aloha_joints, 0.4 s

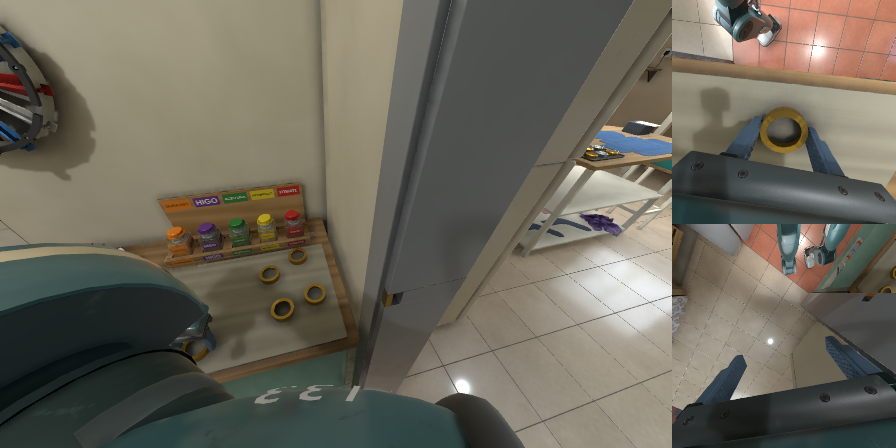R joints -21 134 55 105 136 -99 49, 348 -229 1291, 0 0 -100, 0 100 0, 110. L joints 49 110 -108 133 54 -42 72, 139 426 843, -1 1 -100, -58 82 1, 60. Torso joints 454. Base. Head 29 40. Camera 104 41 1392, 67 36 -64, 48 -88 0
[0.859, 1.923, -1.877, 2.320, 0.944, -0.732, 1.262, 0.55, -0.368, 2.341, 0.956, 1.838, 2.382, -1.726, 0.847, 1.00, 0.454, 0.000, 0.000, 0.000, 0.498, 0.701]

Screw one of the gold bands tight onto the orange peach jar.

[0.859, 1.932, -1.865, 2.323, 0.961, -0.737, 1.251, 0.45, -0.368, 2.341, 0.956, 1.839, 2.382, -1.726, 0.847, 1.00, 0.455, 0.000, 0.000, 0.000, 0.497, 0.701]
